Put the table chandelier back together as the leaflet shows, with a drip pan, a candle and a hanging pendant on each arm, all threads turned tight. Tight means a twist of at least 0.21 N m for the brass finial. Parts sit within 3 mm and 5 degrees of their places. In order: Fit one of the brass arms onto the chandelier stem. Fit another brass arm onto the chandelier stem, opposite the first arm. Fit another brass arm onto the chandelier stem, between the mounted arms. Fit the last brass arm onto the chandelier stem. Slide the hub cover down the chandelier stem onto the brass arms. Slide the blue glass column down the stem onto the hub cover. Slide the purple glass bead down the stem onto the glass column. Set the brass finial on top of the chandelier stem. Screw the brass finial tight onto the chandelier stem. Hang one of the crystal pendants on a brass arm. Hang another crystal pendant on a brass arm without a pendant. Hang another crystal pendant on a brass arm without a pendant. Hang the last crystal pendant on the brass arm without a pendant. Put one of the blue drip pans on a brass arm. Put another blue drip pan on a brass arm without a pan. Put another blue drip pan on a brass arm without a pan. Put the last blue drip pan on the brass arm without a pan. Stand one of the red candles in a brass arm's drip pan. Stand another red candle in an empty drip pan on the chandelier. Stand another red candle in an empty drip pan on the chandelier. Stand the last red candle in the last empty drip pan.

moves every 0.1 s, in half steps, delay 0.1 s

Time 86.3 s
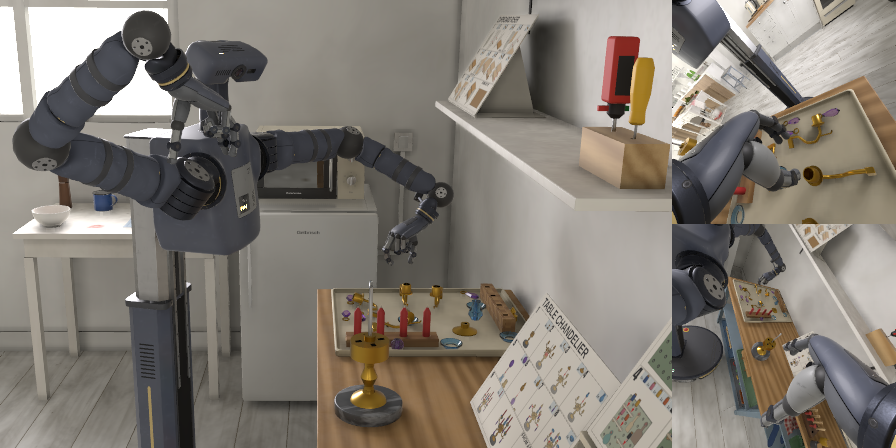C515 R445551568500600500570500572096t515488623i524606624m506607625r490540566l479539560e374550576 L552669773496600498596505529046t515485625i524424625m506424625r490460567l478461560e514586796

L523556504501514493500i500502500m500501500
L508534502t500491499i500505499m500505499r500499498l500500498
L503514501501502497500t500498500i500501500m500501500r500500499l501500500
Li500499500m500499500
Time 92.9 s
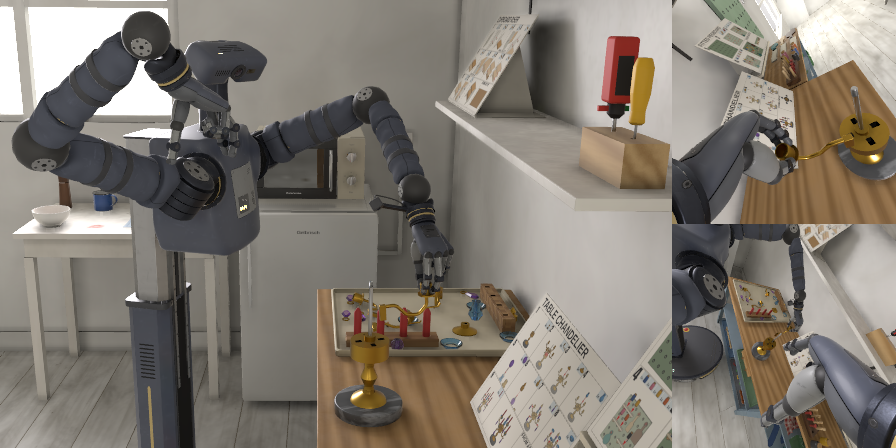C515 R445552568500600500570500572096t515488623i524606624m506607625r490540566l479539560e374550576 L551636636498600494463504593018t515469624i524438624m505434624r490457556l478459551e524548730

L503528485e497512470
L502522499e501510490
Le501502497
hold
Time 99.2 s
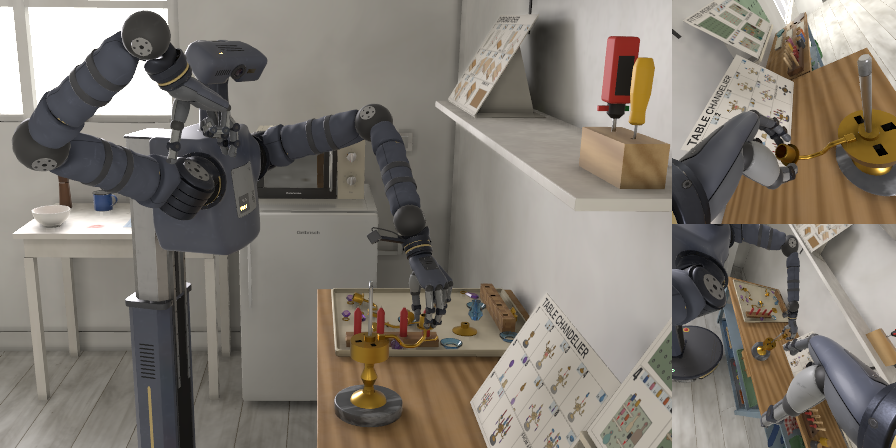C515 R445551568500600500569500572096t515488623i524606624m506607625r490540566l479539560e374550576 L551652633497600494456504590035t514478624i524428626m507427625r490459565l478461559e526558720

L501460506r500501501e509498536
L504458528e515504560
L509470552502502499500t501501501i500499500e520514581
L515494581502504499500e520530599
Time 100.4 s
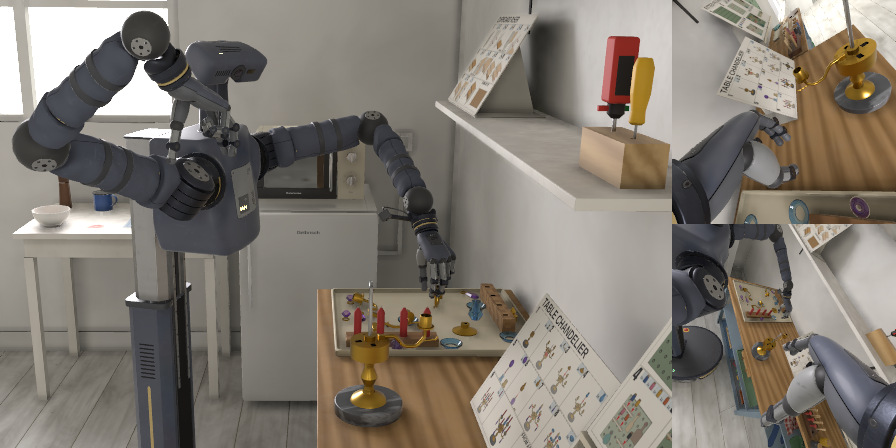C515 R445551568500600500570500572096t515488623i524606624m506607625r490540566l479539560e374550576 L560653683498600496463503593037t515480625i524427626m507427625r490460566l479461559e526570773

L523528620502506499500e457542583
R500500500 L523526620502506499500e456540573
L522526618503506498500e455536564
L523528620503506498500e455530555
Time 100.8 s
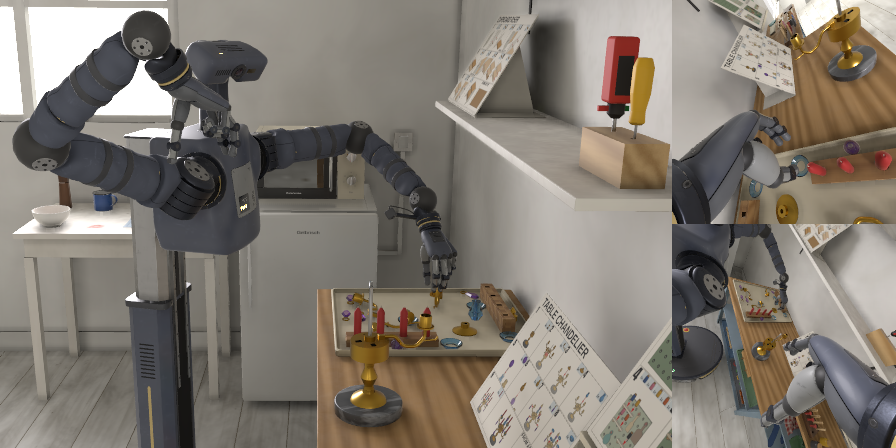C515 R445551568500600500570500572096t515488623i524606624m506607625r490540566l479539560e374550576 L565659710499600497467502594038t515480625i524426626m506426626r490460566l479461559e517579792

L523528620502506499500t500501500e459526546
L523526620502506499500
L523526620502506499500
L522528618503506501500
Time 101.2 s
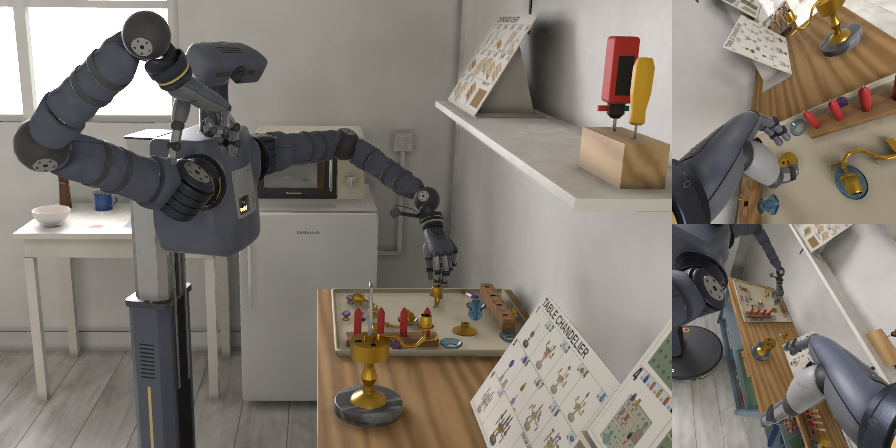C515 R445551568500600500569500572096t515488623i524606624m506607625r490540566l479539560e375550576 L570665736500600499471501596039t515480625i524426626m506426626r490460566l479461559e508586803

L522528614503506501500i500499500m500499500e489516509
L520528606502506499500e497514502
L516530592503504498500e499518498
L510534556e505518493
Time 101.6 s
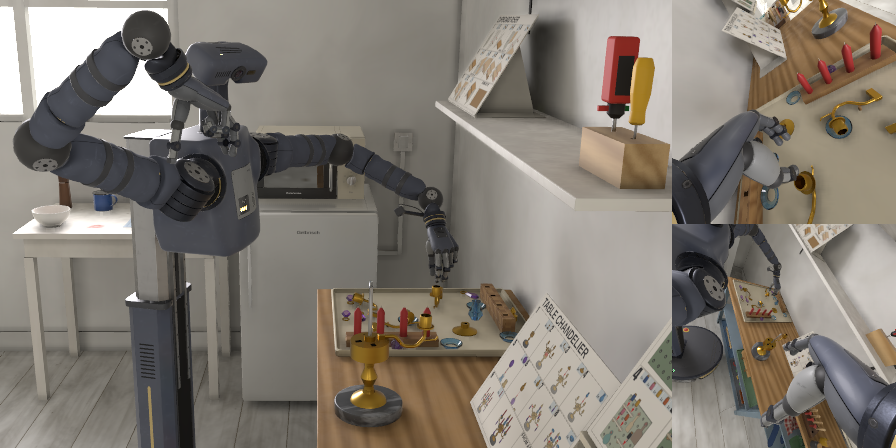C515 R445551568500600500570500572096t515488623i524606624m506607625r490540566l479539560e374550576 L575672764500600499476500597040t515481625i524425626m506425626r490460566l479461559e504591806

L504534523502502499500
L501522506
hold
hold
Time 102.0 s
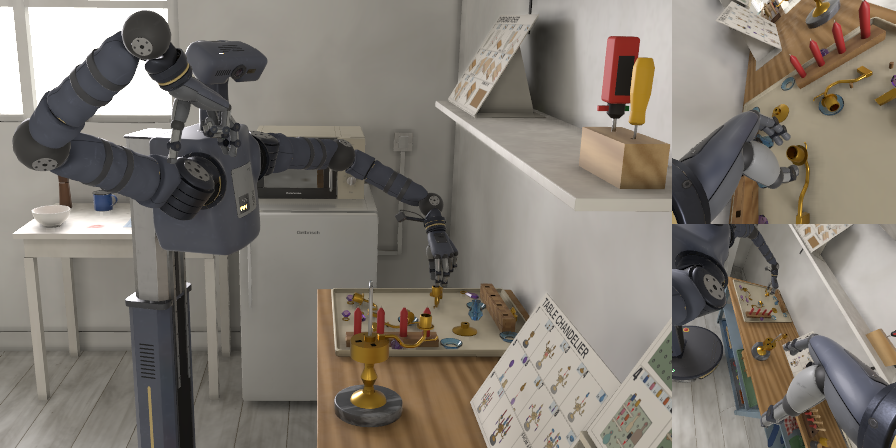C515 R445551568500600500569500572096t515488623i524606624m506607625r490540566l479539560e374550576 L576678769500600500477500597040t515481625i524425626m506425626r490460566l479461559e505594804

hold
hold
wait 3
L502500499
hold
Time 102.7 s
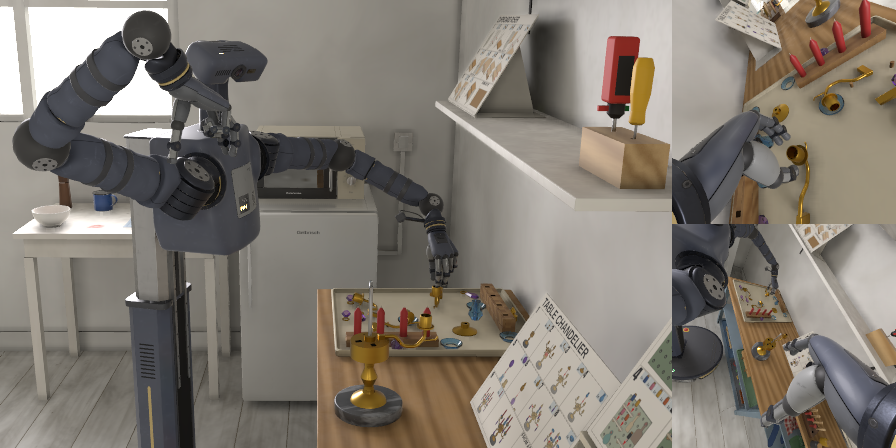C515 R445551568500600500569500572096t515488623i524606624m506607625r490540566l479539560e374550576 L576678769500600501477500597040t515481625i524425626m506425626r490460566l479461559e505594804

hold
hold
L499518498
L498534497498500501500
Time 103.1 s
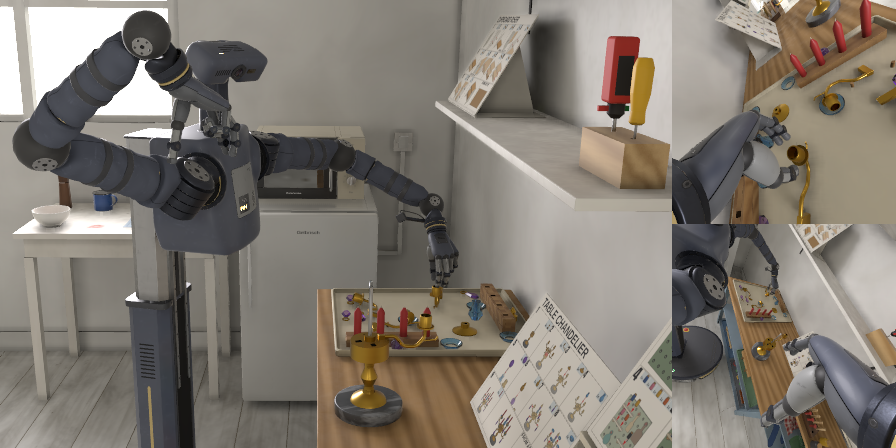C515 R445551568500600500569500572096t515488623i524606624m506607625r490540566l479539560e374550576 L577678769500600501477500597040t515481625i524425626m506425626r490460566l479461559e505594804

L500534496
L502526499
L500514500
hold
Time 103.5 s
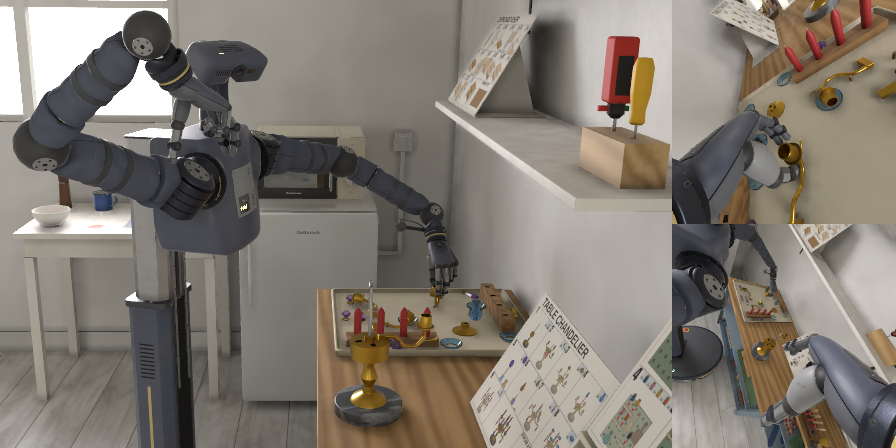C515 R445551568500600500570500572096t515488623i524606624m506607625r490540566l478539560e374550576 L577685769500600500477500597040t515481625i524425626m506425626r490460566l479461559e507598801

hold
Lt500494500i500505500m500505500
Lt500488500i500513500m500513500
Lt501490498i500505499m500505498r500500499
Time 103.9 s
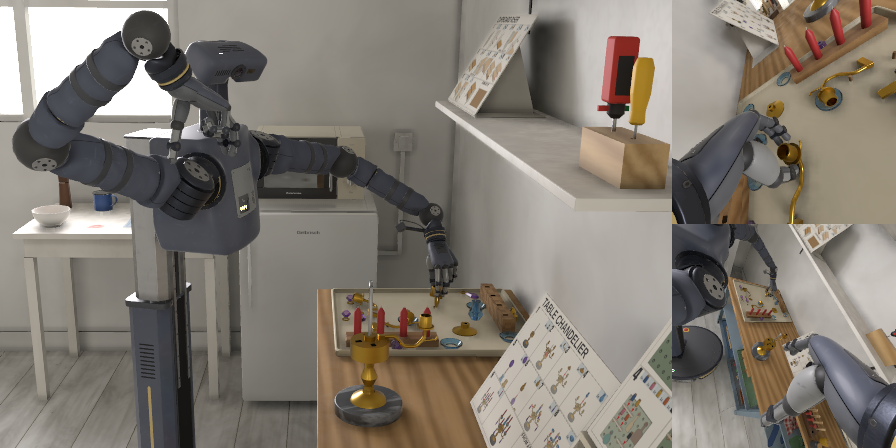C515 R445551568500600500569500572096t515488623i524606624m506607625r490540566l479539560e374550576 L577685768500600500477500597030t515476625i524430626m506430626r490460566l479461559e507598802

Lt500497499i500504499m500503499r500499500
Lt500497499i500504499m500503499
Lt501485496i499511498m500510498r500500499l500500499
Lt503472491i498516496m500515495r500500497l500500497
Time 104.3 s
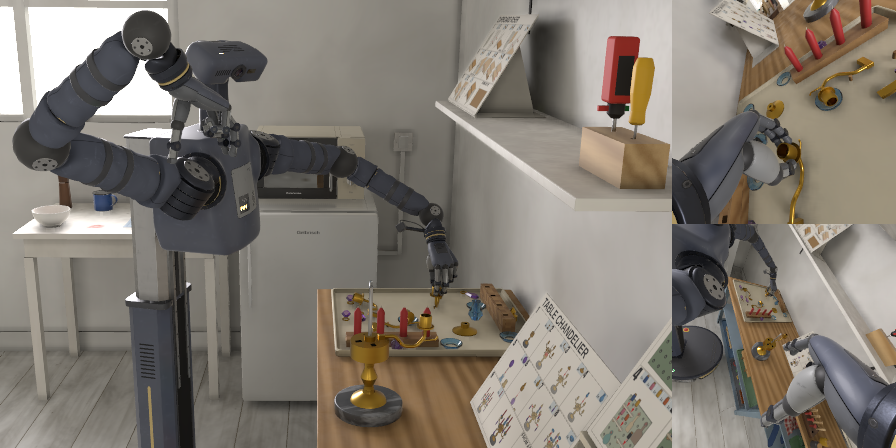C515 R445551568500600500569500572096t515488623i524606624m506607625r490540566l479539560e374550576 L577685768500600500477500597022t515472624i524435625m506434625r490459566l479461559e507598802

Lt504466485i497518494m500516493
L500498500t504468486i497516494r500500497
L500490500t503471488m499513494r500500497l501499498
L500480500t502476491i497514495m499512495l501499498
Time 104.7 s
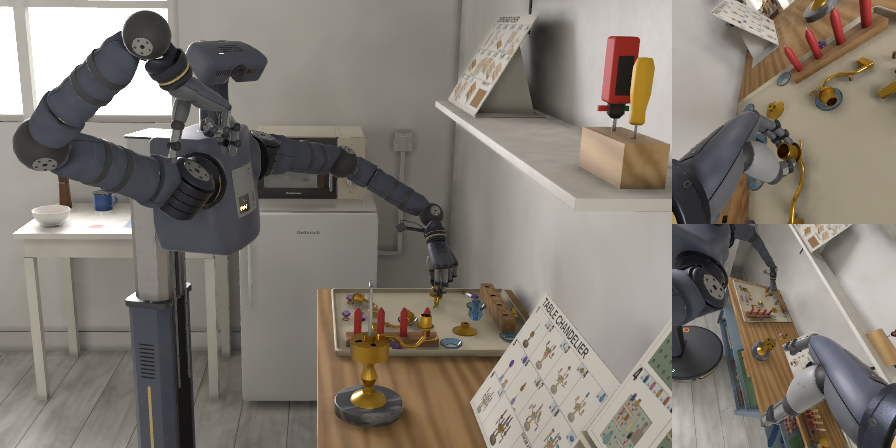C515 R445551568500600500569500572096t515488623i524606624m506607625r490540566l479539560e374550576 L577685768500600500477500597018t515470624i524436625m507436625r490460562l479461556e507598802

L500476500t502484495i498510497m499508497r500500497l501499498
L498476501t502486496i499508498m500506498r500500497l500500498
L500484500l500500498
Lt502484496r500499497l500500498
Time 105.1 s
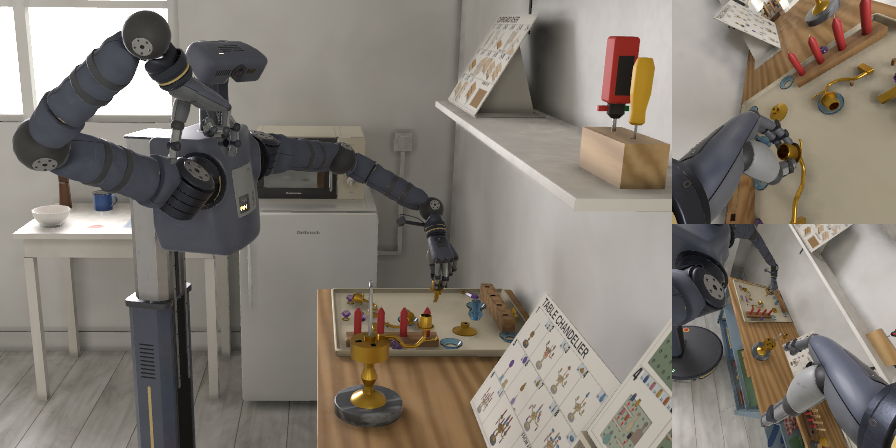C515 R445551568500600500569500572096t515488623i524606624m506607625r490540566l479539560e374550576 L576680769500600500476500597019t515471624i524436625m506436625r490460559l479460553e506596803

Lt502483494i498509497m500507497l500499498
L500500500
L500496500
L500478500t502482494i498510497m500508497r499498499
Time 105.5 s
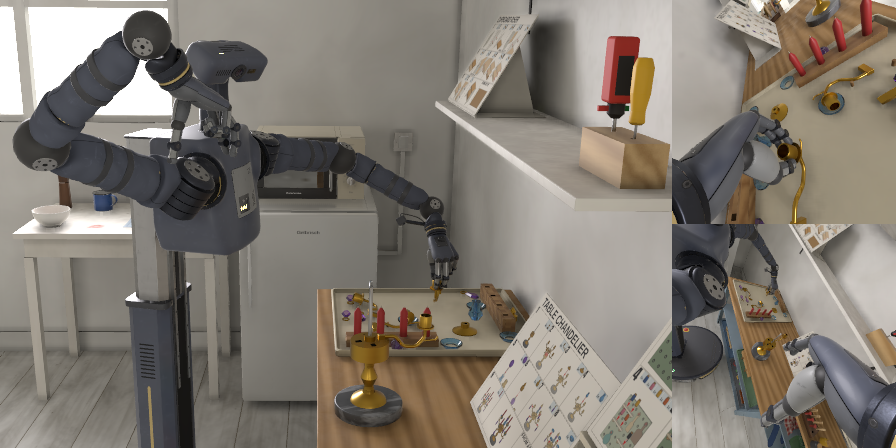C515 R445551568500600500569500572096t515488623i524606624m506607625r490540566l479539560e374550576 L577680769500600500477500597019t515471624i524436625m506436625r490459557l478459551e506596803

L498456497t502479494i498511497m500509497e491470512
L490432483500504500500t502478493i498512497
L479418466500508500500m500510496
L464428440500512500500t502479493m499509496
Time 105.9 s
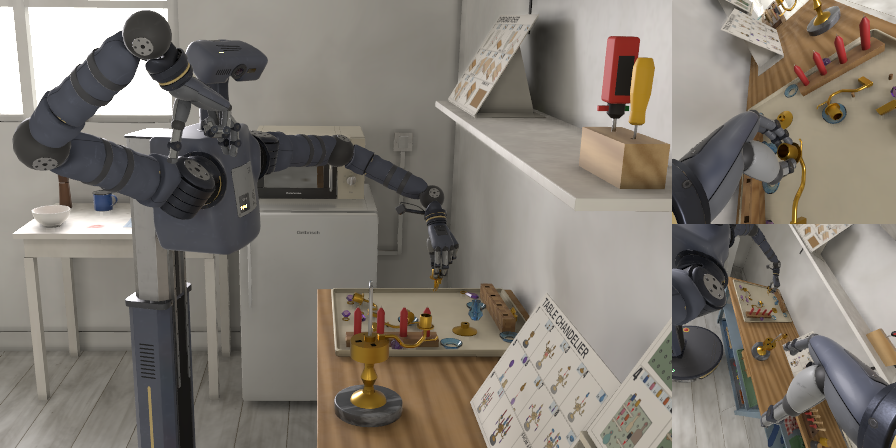C515 R445551568500600500569500572096t515488623i524606624m506607625r490540566l479539560e374550576 L575666765500600500480500598019t515470624i524436626m506436625r490457556l478459551e503588807

L452448413498516501500t502481494i498511497
L444466399498520501500t502483495i498510497m499508497e499482503
L442474395498522501500t502484495m500507497e507482496
L441478393498522501500i498509497
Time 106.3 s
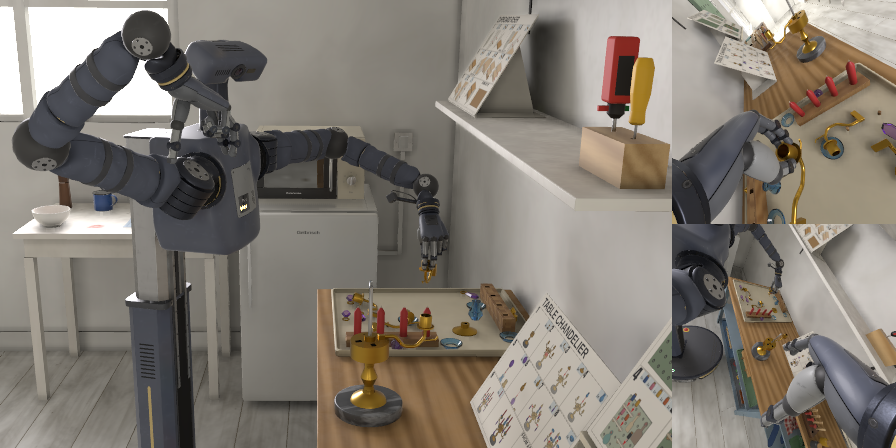C515 R445551568500600500569500572096t515488623i524606624m506607625r490540566l479539560e374550576 L563658744500600499494501600019t515471624i524436626m505437625r490457556l478459551e502584808

L441480393498520501500t502484495
L441478393498520501500
L441478393498522501500e536488471
L441478393498522501500t501483494e540486462
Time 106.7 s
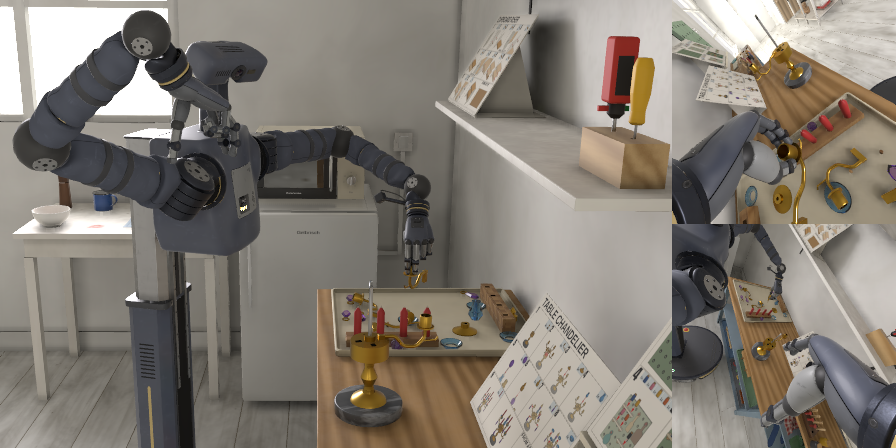C515 R445551568500600500569500572096t515488623i524606624m506607625r490540566l479539560e375550576 L551654723499600498508502600019t515471624i524436625m505437625r490457556l478459551e505584805

L441480393497520499500e543488453
L441480393497520499500e547488444
L442478395498522501500t502481494i499510497e549486436
L442478395498522501500t502480494i499511497m500508497e548488430
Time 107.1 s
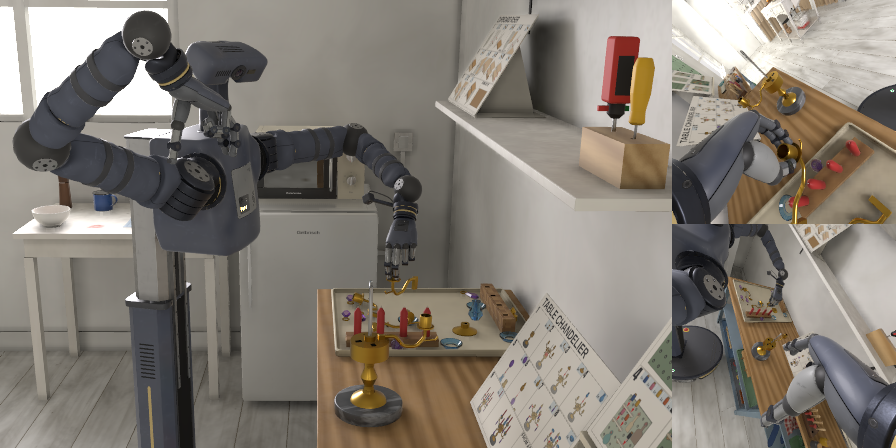C515 R445551568500600500569500572096t515488623i524606624m506607625r490540566l479539560e375550576 L538649699499600498524503597019t515471624i524436625m505437625r490457556l478459551e515580795

L441478393498520501500e548488421
L439478394498520501500e545486411
L439480394497522499500e540488407
L442480395497522499500t502482495e534494401
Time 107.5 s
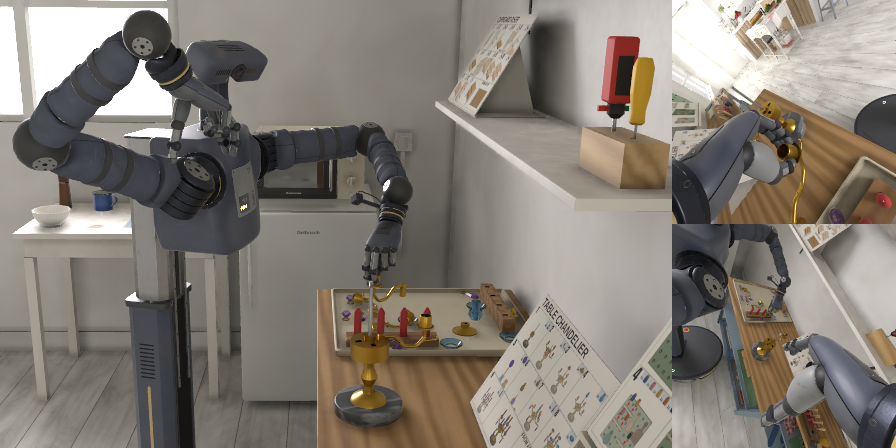C515 R445552568500600500570500572096t515488623i524606624m506607625r490540566l479539560e374550576 L525645676498600497539503592019t515470624i525436626m505437625r490457556l478459551e526577777

L442478395498520501500e528490393
L439480394498520501500t502483495i497510497m500507497e520494388
L441478393497520499500t502484495i498509497m501506498e512500390
L442478395497520499500t502485495i498508497e503500386
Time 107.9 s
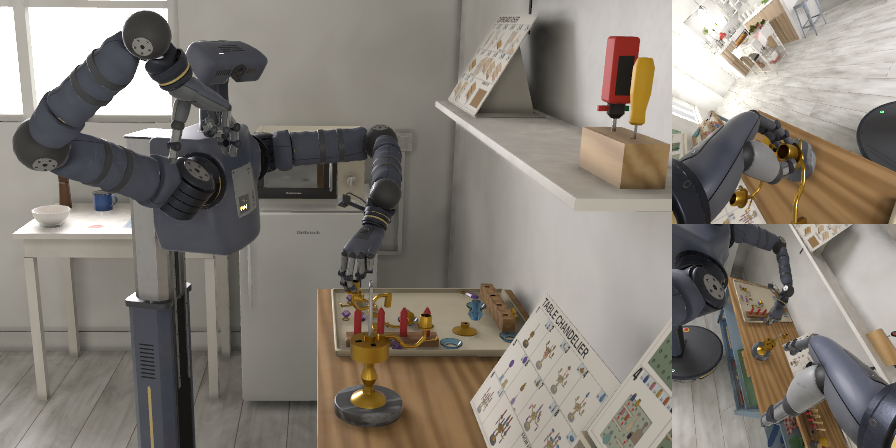C515 R445551568500600500569500572096t515488623i524606624m506607625r490540566l479539560e374550576 L511640652497600497554504584019t515471624i524436626m505437625r490457556l478459551e532576753

L442480395498520501500t501486496m500505498e494500387
L444480399498520501500i498508498e486506389
L445482405498520501500t502483495i498509498m500506498e479508397
L453494419497518499500t502482494m500507497e476520408
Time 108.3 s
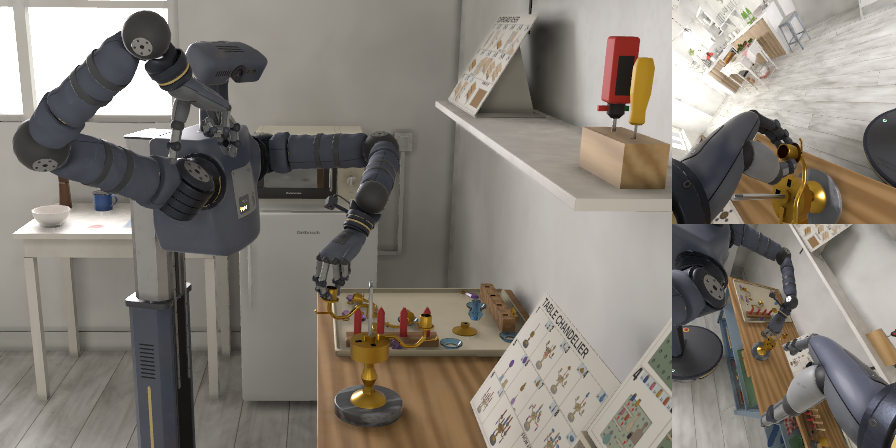C515 R445551568500600500569500572096t515488623i524606624m506607625r490540566l479539560e375550576 L499636629496600496566505575020t515471624i524436625m506437625r490457556l478459551e531576727

L461510435497514499500e479542429
L479524462t502483495e485556460
L493530488t501484495e494548490
L500520500
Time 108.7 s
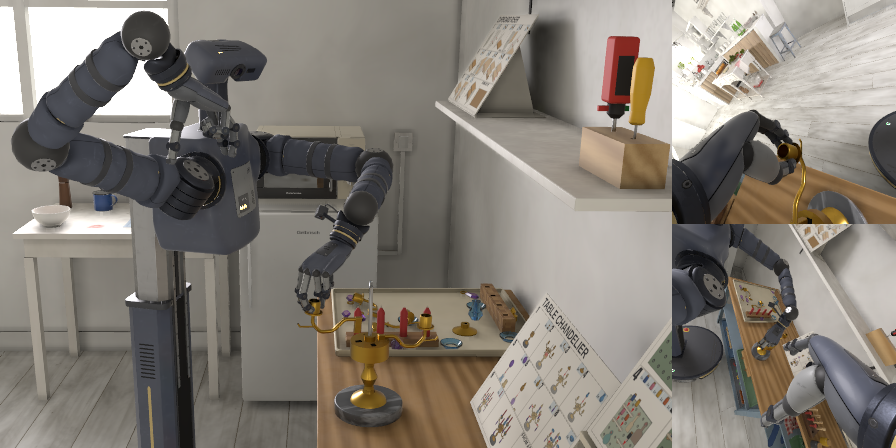C515 R445552568500600500570500572096t515488623i524606624m506607625r490540566l479539560e374550576 L492639617495600496572506569019t515470624i524436626m506436625r490457556l478459551e526585711

L501506502
Lm500506497
hold
R497500499
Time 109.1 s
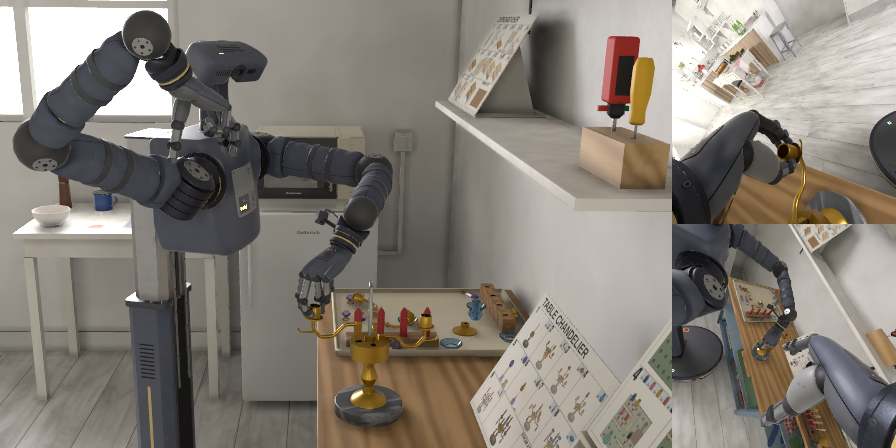C515 R445551568500600500569500572096t515488623i524606624m506607625r490540566l478539560e375550576 L492641617496600496572506569019t515470624i524436626m506436625r490457556l478459551e526588711

Lt502484495m500507498
hold
R501500502
hold
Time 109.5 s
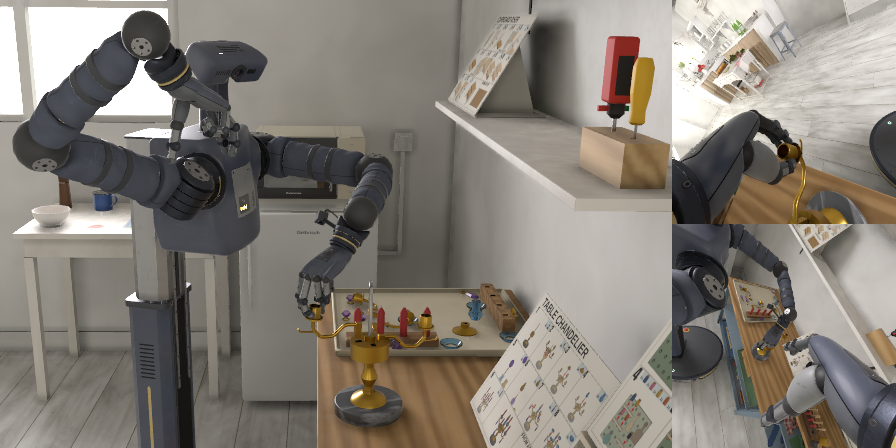C515 R445551568500600500570500572096t515488623i524606624m506607625r490540566l479539560e374550576 L492641617496600496572506569019t515470624i524436626m506436625r490457556l478459551e526588711

hold
L498498501
hold
Lt501485496m500506497
hold
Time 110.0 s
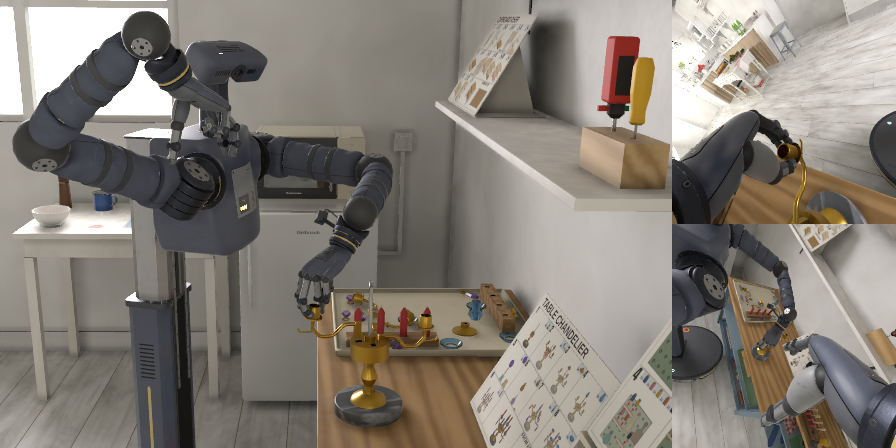C515 R445552568500600500570500572096t515488623i524606624m506607625r490540566l479539560e374550576 L492641617496600496572506569019t515471624i524436626m506436625r490457556l478459551e526588711

hold
L502506503497504499500
L503512505495506498500e501528511
hold
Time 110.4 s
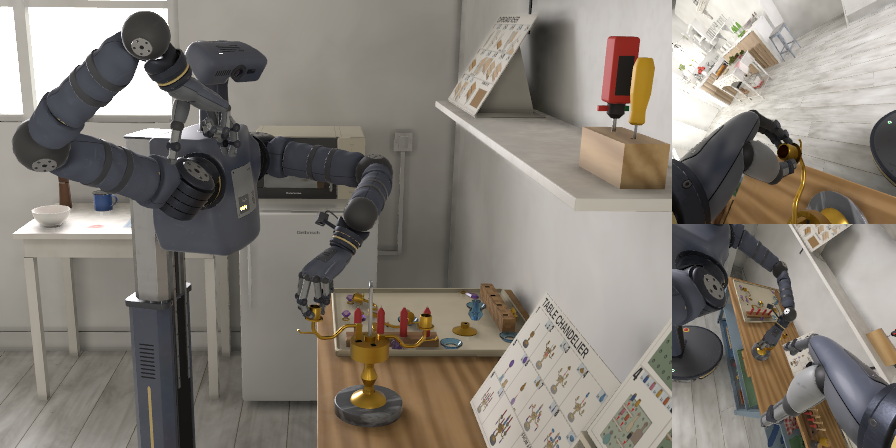C515 R445552568500600500570500572096t515488623i524606624m506607625r490540566l479539560e374550576 L492642618496600494573507568020t515471624i524436626m506437625r490457556l478459551e526588712

L499502503
L500504500
L500508500e498516501
L500510500
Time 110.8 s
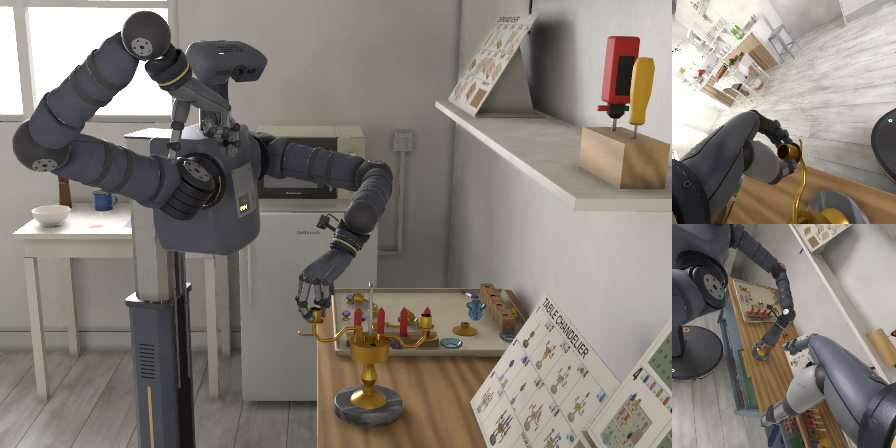C515 R445552568500600500569500572096t515488623i524606624m506607625r490540566l479539560e374550576 L492644618496600493574507567020t515471624i524436626m506437625r490457556l478459551e526592713

L500510500
hold
hold
hold
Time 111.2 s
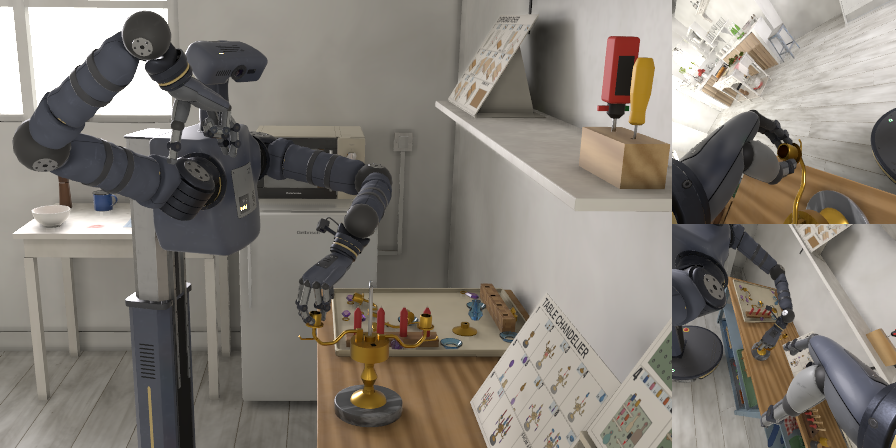C515 R445552568500600500569500572096t515488623i524606624m506607625r490540566l479539560e374550576 L492645618496600493574507567019t515471624i524436626m506437625r490457556l478459551e526594713

L496514500
L494528501
L493532499
L495526498
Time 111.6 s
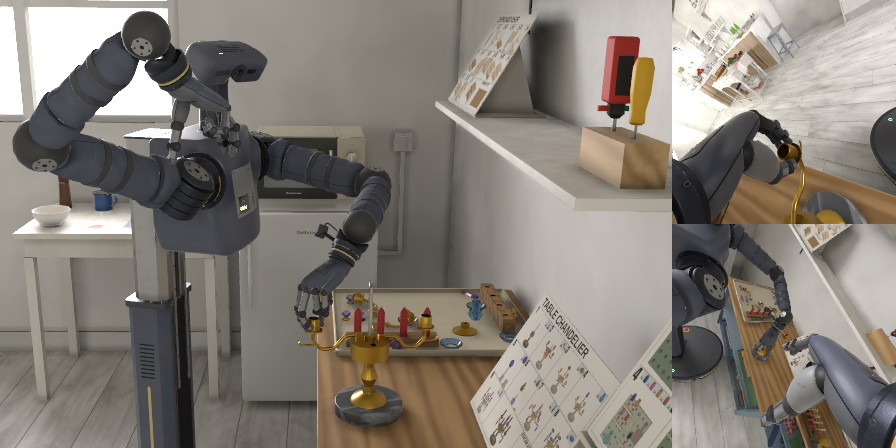C515 R445552568500600500569500572096t515488623i524606624m506607625r490540566l479539560e374550576 L491649618496600493574507567019t515471624i524436626m506437625r490457556l478459551e526596713

L496516500e497518502
L498504501
hold
L500500500
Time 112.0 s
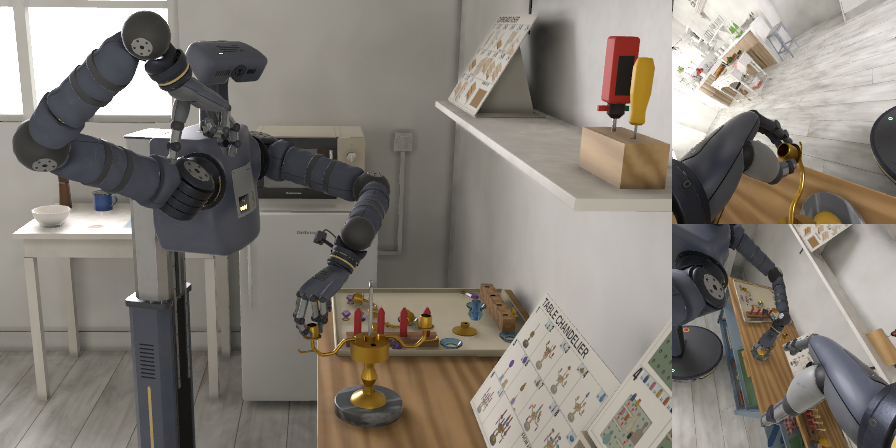C515 R445552568500600500569500572096t515488623i524606624m506607625r490540566l479539560e374550576 L491652618496600494574507567019t515471624i524436626m506436625r490457556l478459551e525599712

Lt501488497i499507498m500504499
Lt500496499i500502499m500502499
Lt500501500i500499500m500499500
Lt500502500i500498500m500498500
Lt500503500i500497500m500497500
Lt500504500i500496500m500496500
Lt500507500i500494500m500494500r500502504l500501502
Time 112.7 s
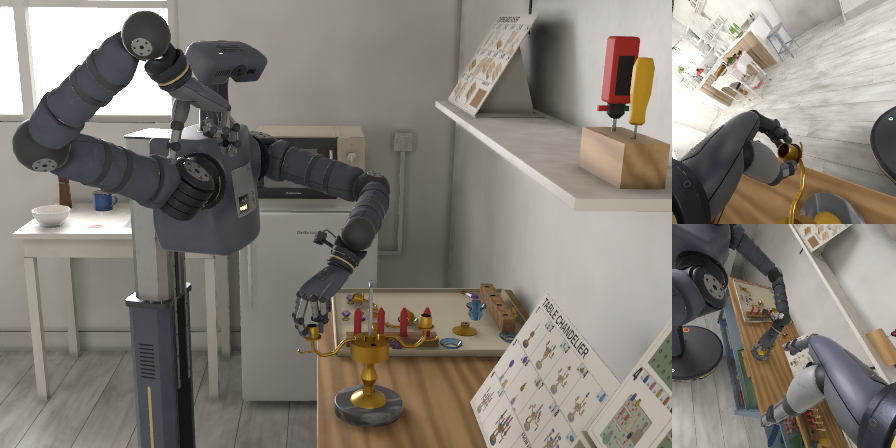C515 R445552568500600500570500572096t515488623i524606624m506607625r490540566l479539560e374550576 L491652618496600493574507567025t515474624i524433626m506433625r490457556l478459551e525599712

Lt500505500r500501504l500502505
Lr500502507l500501504
hold
Lr500500503l501500502
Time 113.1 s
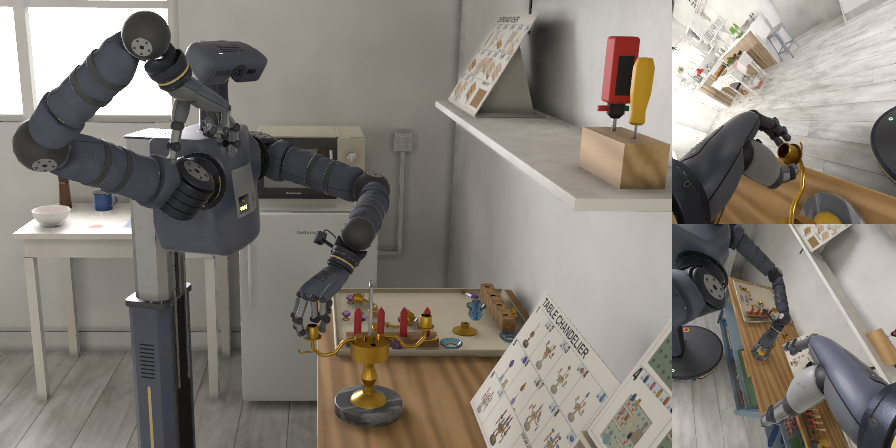C515 R445552568500600500570500572096t515488623i524606624m506607625r490540566l479539560e374550576 L491652618496600493574507567036t515479624i524427626m506428625r490459562l478460555e525600712

Lr500500502
Lr500500502l500500502
Lr500500502l500500502
Lr500500502
L498496501
L493482508l501500501
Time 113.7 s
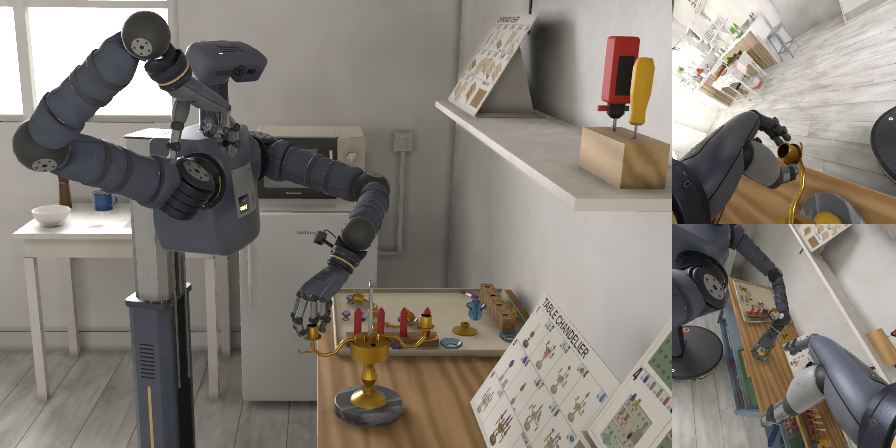C515 R445552568500600500569500572096t515488623i524606624m506607625r490540566l479539560e374550576 L491652618496600493574507567036t515479624i524427626m506428625r490459566l478460558e525600712

L486466517
L470454533
L455450548l500501501
L459460546
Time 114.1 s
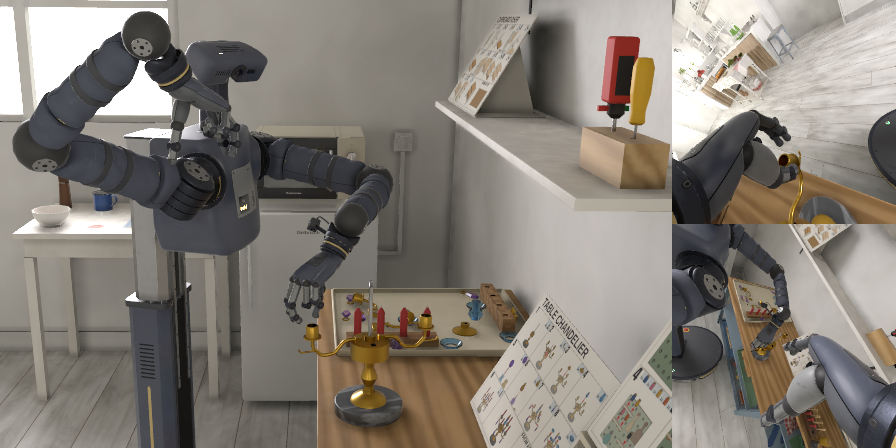C515 R445552568500600500569500572096t515488623i524606624m506607625r490540566l479539560e374550576 L486644623496600493574507567036t515479624i524427626m506428625r490459566l479460559e527596715

L472472532
L485486515
hold
hold
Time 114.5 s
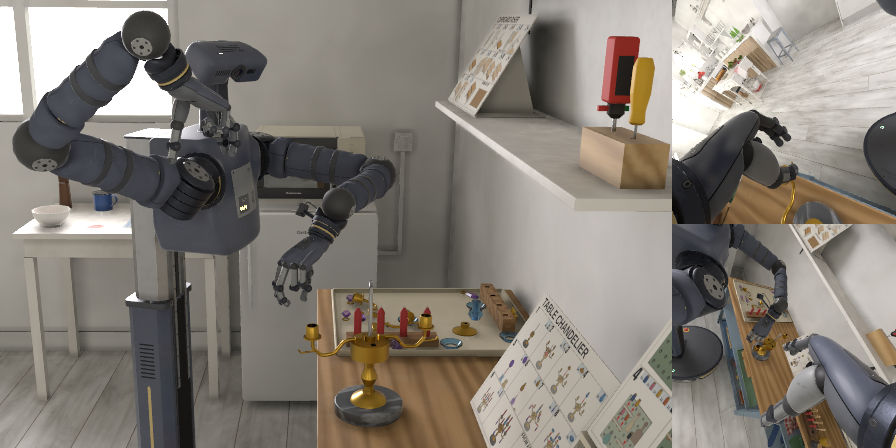C515 R445552568500600500569500572096t515488623i524606624m506607625r490540566l479539560e374550576 L480639629496600493574507567036t515479624i524427626m506428625r490460566l478461560e529591720

hold
hold
B500500507
B500500520
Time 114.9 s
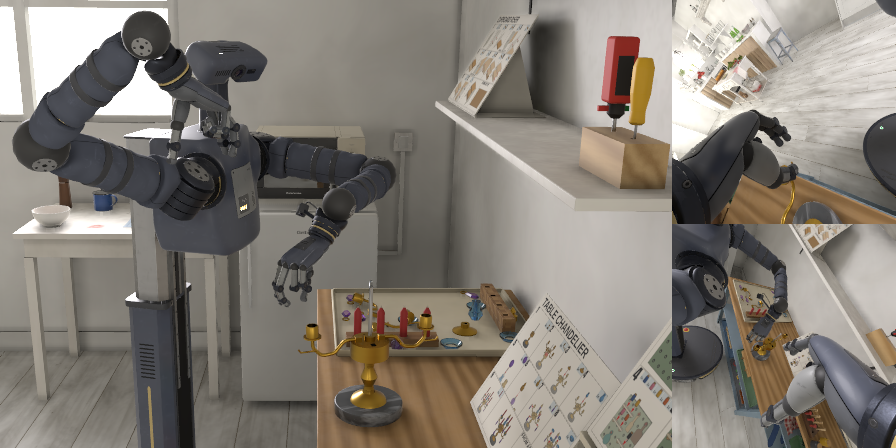C515 R445551568500600500569500572096t515488623i524606624m506607625r490540566l479539560e374550576 L480639629496600493574507567036t515479624i524427626m506428625r490460566l478461560e529591720

R503500501 B500500534
L504500503 B500500547
R505498504 B500500557
Le501494502 B500500565
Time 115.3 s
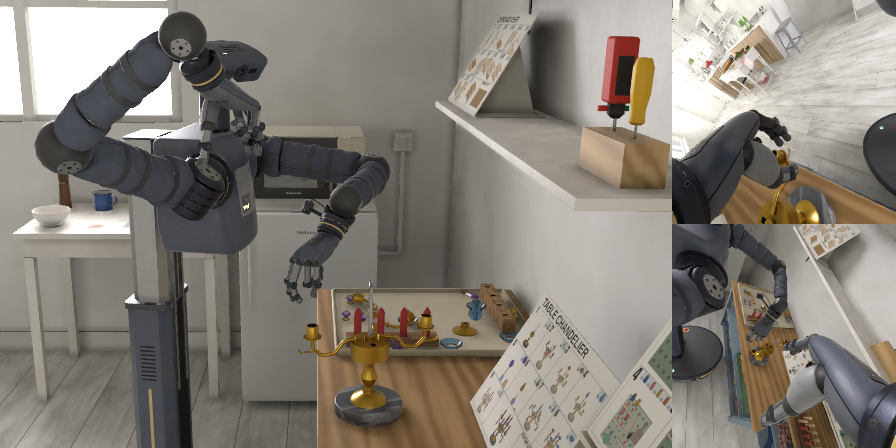C515 R459552572500600500561500580096t515488623i524606624m506607625r490540566l479539560e386550572 L488639636497600493566507575036t515479624i524427626m506428625r490460566l478461560e526591730

R502500503 B500500570
R501500502 B500500572
L501500502 B500500571
B500500568
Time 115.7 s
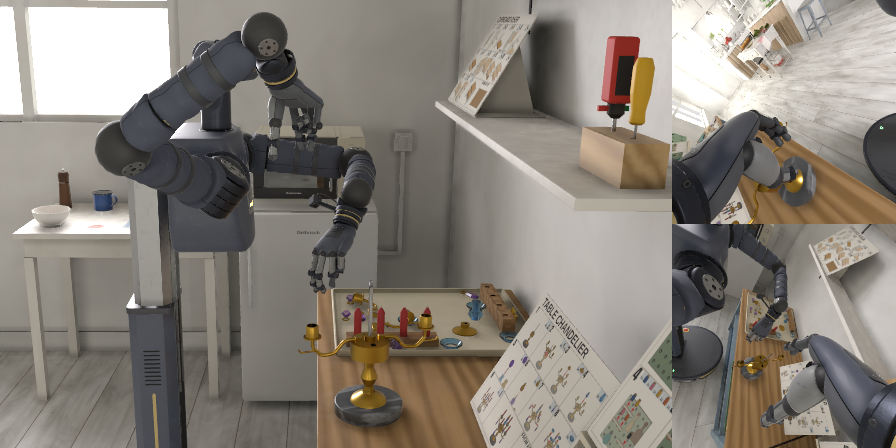C515 R485552584500600500542500591096t515488623i524606624m506607625r490540566l478539560e412550567 L498639652499600492548507587036t515479624i524427626m506428625r490460566l478461560e516591752

B500500562
B500500552
L497500499 B500500541
R496500497 B500500528
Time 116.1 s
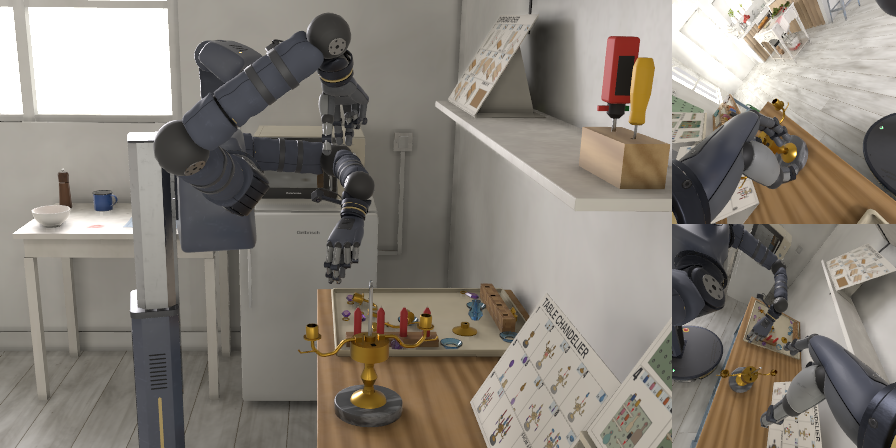C515 R503551597500600500525500597096t515488623i524606624m506607625r490540566l479539560e436550568 L505639667500600492532508595036t515479624i524427626m506428625r490460566l478461560e503591769

L498500497 B500500514
R495500496
hold
R499500498
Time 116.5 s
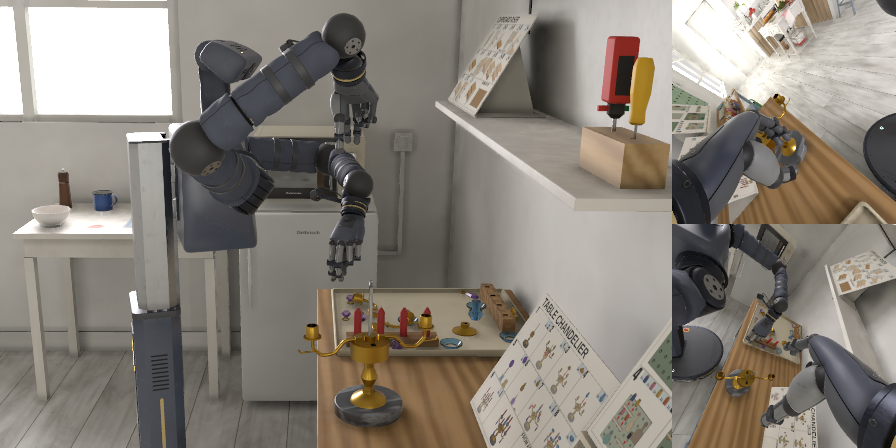C515 R506552600500600500522500598096t515488623i524606624m506607625r490540566l479539560e443550569 L505639670500600492528507596036t515479624i524427626m506428625r490460566l478461560e499591773

hold
hold
L502508524498498497500
L504518548495494491500m500499500
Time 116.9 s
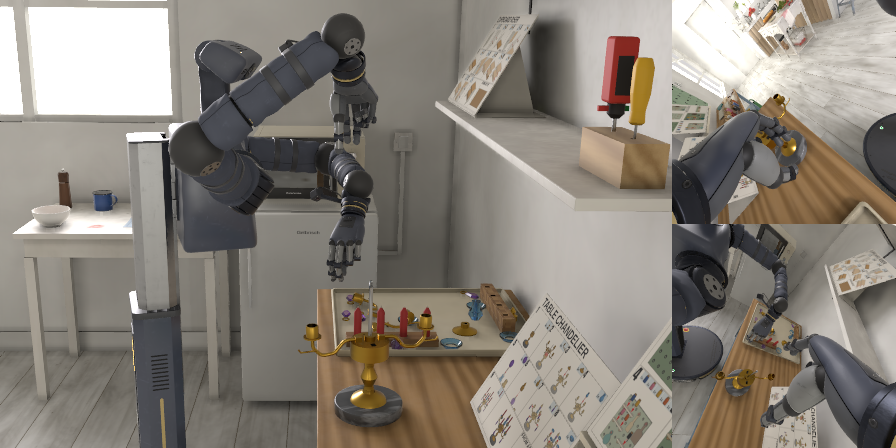C515 R506552600500600500522500598096t515488623i524606624m506607625r490540566l479539560e443550569 L505640670501600492528507596036t515479624i524427626m506428625r490460566l478461560e499591773

L505526566493492488500
L507530578494490485500
L507536592494488485500e451508593
L509540603493488483500
